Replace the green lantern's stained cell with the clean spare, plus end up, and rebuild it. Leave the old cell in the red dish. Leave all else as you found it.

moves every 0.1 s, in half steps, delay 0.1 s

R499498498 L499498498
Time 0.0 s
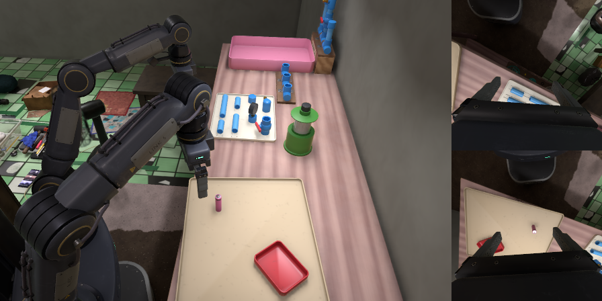C543 R485642378500600500467500594110e435608323 L469653479500600500467500594110e400615447

R499496498 L499496498
R499488498e501488502 L499488498e503488501
R497474499e500474500 L499474498e500474500
R497462499e500460500 L499460498e500462500
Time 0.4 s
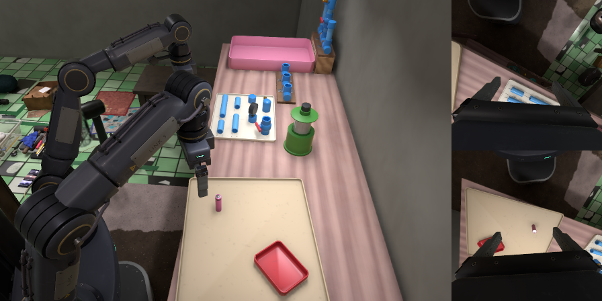C543 R485640378500600500467500594110e435607324 L469651479500600500467500594110e401614447

R499454498e501458502 L497454499e503458501
R499444498e503456505 L497444499e504458500
R499446498e502458503 L498444497e504458500
R498452497e501458502 L498450497e503458501
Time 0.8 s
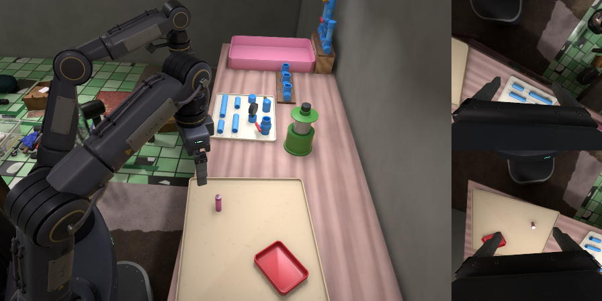C543 R485630378500600500467500594110e435598324 L469641479500600500467500594110e401606447

R499456498e501456502 L499456498e503458501
R497456499e501456502 L499456498e503458501
R497454499e501456502 L499454498e503456501
R498454497e500456500 L499454498e503456501
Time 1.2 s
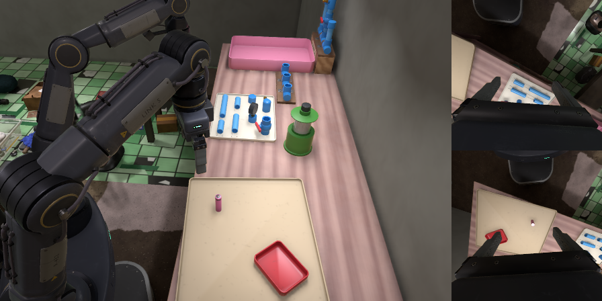C543 R485620378500600500467500594110e435589324 L469632479500600500467500594110e401597447

R498454497e500456500 L499454498e503458501
R499456498e501456502 L499454498e503458501
R499456498e503456501 L497456499e500456500
R499456498e503458501 L497456499e500456500
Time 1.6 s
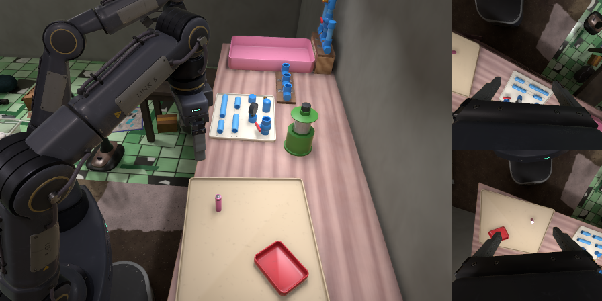C543 R485611378500600500467500594110e435580324 L469623479500600500467500594110e401588447

R499454498e501456502 L499454498e502456499
R499452498e501454502 L498452497e503456501
R497456499e500456500 L498456497e501456502
R496460498e499456498 L499460498e500456500
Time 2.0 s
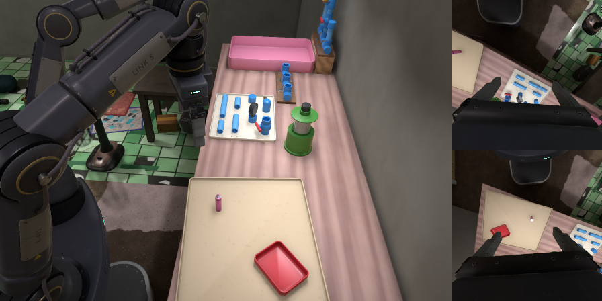C543 R485602378500600500467500594110e435571324 L469614479500600500467500594110e401578447

R498468497e500456496 L499468498e498456501
R498480497e501472497 L499480498e498472501
R499494498
hold
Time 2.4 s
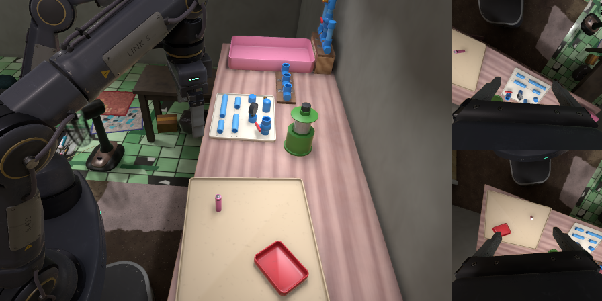C543 R485597378500600500467500594110e435562323 L469608479500600500467500594110e400570447

hold
hold
hold
B503503497
B509510490
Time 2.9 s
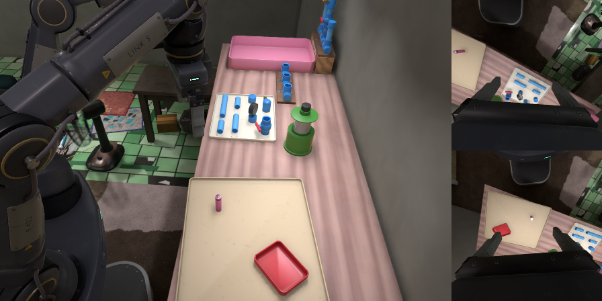C543 R485597378500600500467500594110e435563323 L469608479500600500467500594110e401570447

B516519481
B523527473
B531535465
B536540460
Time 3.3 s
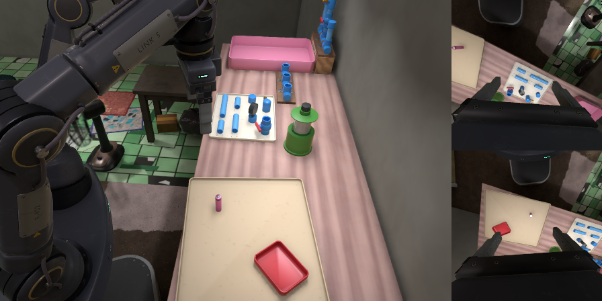C543 R490597382500600500473500596110e437563329 L481608483500600500473500596110e408570454

L497498499 B541546454
R498498501 B544548451
B547551447
B547551447
